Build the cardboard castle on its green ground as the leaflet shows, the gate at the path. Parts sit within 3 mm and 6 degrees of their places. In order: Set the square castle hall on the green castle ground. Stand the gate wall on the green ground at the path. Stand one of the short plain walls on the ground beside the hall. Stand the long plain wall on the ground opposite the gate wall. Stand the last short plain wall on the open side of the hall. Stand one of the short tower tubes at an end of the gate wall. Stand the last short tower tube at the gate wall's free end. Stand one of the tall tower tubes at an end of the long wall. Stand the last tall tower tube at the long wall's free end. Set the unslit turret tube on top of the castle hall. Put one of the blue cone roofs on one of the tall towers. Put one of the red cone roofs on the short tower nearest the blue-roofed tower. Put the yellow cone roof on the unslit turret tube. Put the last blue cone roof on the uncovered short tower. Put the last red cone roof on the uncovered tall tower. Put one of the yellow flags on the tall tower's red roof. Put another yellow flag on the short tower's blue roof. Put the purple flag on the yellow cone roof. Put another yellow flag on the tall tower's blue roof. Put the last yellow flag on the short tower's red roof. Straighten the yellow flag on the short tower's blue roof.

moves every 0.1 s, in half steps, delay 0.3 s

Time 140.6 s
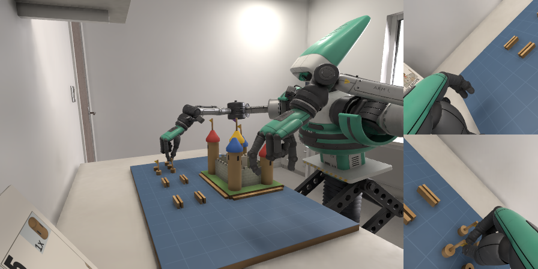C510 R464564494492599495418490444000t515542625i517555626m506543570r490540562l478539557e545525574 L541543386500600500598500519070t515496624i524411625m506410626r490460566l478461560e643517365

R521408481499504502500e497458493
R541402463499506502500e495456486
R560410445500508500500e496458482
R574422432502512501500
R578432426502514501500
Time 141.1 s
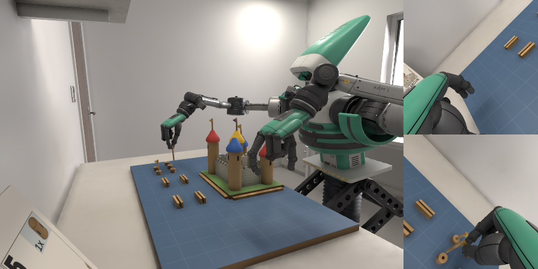C510 R467548492491599494417489445000t515542625i517555626m506543570r490540562l478539557e544519573 L541543386500600500598500519070t515496624i524411625m506410626r490460566l478461560e643517365

R583442422502514501500
R587450420502512501500
R589456418502512501500e496454438
R590460417500514503500
R590462417500514503500
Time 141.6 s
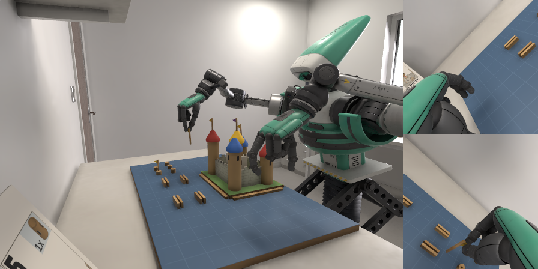C510 R488529473489599496411488455000t515542625i517555626m506543570r490540562l478539557e543509565 L541543386500600500598500519070t515496624i524411625m506410626r490460566l478461560e643517365

R590462417502514501500
R587462420502514501500
R581468425500512503500
R558486448500508503500e519472440
R533500472500506500500
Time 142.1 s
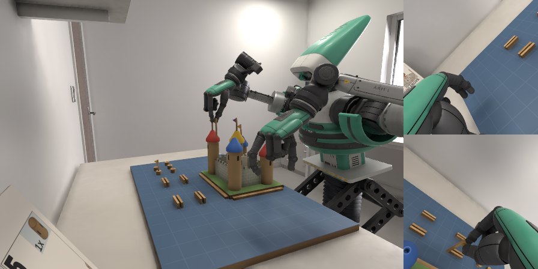C510 R512518450487599498407487467000t515542625i517555626m506543570r490540562l478539557e543497545 L541543386500600500598500519070t515496624i524411625m506410626r490460566l478461560e643516365

R514504488
R504504495500500500500
R501502498
hold
hold
